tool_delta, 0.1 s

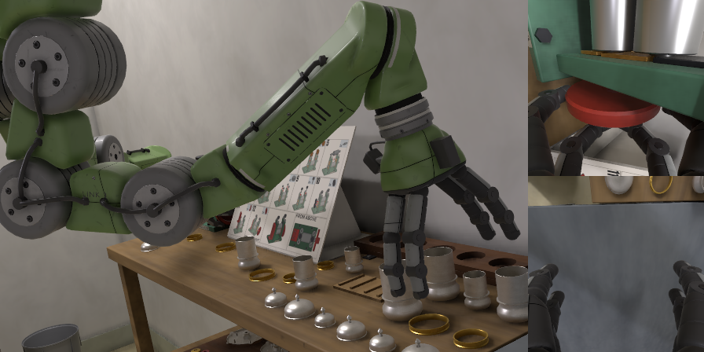R 172 246 729, 20 98 -6, 85 -14 51, 126, tips 18 -74 147, 18 74 147, -18 74 147, -18 -74 147. L -152 363 1806, 66 64 39, 56 -77 33, 90, tips 19 51 146, 18 -56 146, -18 -5 145, -18 4 145. Base. Camera 430, -3 16 99, 98 17 0

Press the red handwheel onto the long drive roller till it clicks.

R499500500500500500500i500500500m500500500r500500500 L508501499500500500485t500458491i500562484m500541465r500458464 B500500499
